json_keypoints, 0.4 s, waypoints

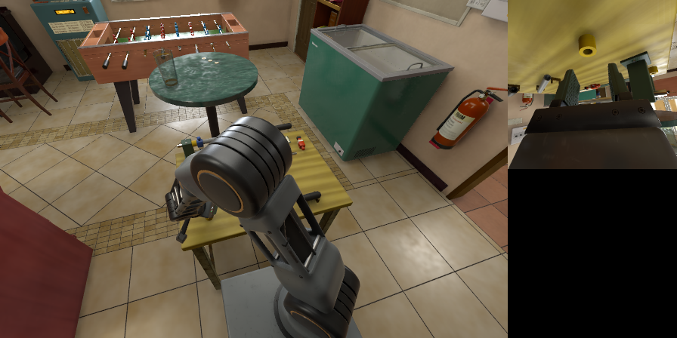R 419 204 63, 43 -25 -87, 49 87 0, 48. Camera 15 146 692, 63 -17 -75, -26 -97 0
{"arm": {"points": [366.7, 233.3, 167.1, 402.0, 173.9, 63.2, 435.7, 233.2, 63.1]}}

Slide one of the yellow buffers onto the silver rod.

{"arm": {"points": [366.0, 232.3, 137.7, 401.3, 172.8, 33.9, 434.9, 232.2, 33.7]}}
